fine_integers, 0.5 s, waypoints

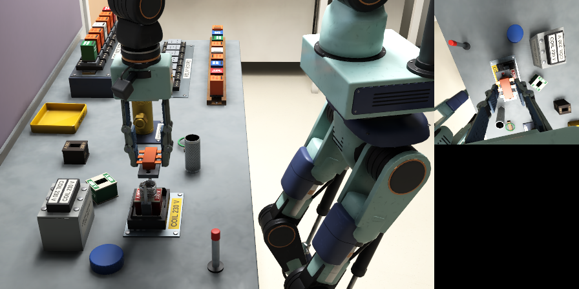R 478 180 929, -1 -1 -100, 98 -20 -1, 42. Base. Camera 527 1031 1451, -17 -84 -51, -98 20 0
47815,18004,92881,-24317,-19846,249,4241,0,0,0

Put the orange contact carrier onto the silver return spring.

48619,18139,91998,-24440,-19721,151,3291,-4,-35,0
